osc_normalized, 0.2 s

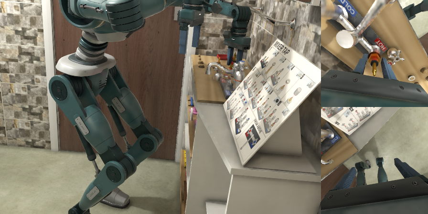R 397 -125 969, 0 0 -100, 0 -100 0, 110. L 482 234 846, 1 0 -100, -84 55 0, 40. Base. Camera 751 -1168 1204, -36 85 -38, 91 41 7

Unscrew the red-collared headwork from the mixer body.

[0.000, 0.000, 0.000, 0.000, 0.000, 0.000, -1.00, 0.000, -0.001, 0.003, 0.000, -0.001, -0.155, 0.67, 0.000, 0.000, 0.000]
